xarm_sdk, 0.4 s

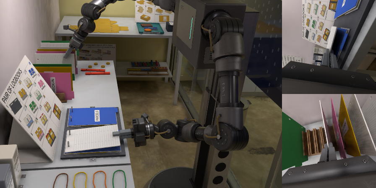R 666 -392 994, 57 -4 -82, -7 -100 0, 2. L 471 256 889, 99 -5 -10, -10 1 -100, 2. Base. Camera 613 1293 1616, -20 -87 -46, -98 20 5
right.set_servo_cartesian([665.6, -391.7, 994.2, 179.8, -34.6, -4.0])
right.set_gripper_position(18)
left.set_servo_cartesian([470.6, 256.0, 889.1, -95.6, 0.1, -93.0])
left.set_gripper_position(16)
base.move(0.0, 0.0, 0.0)

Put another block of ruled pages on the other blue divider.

right.set_servo_cartesian([665.8, -391.7, 1016.1, 179.7, -34.7, -3.9])
right.set_gripper_position(2)
left.set_servo_cartesian([468.0, 256.8, 889.2, -95.5, 0.0, -92.9])
left.set_gripper_position(108)
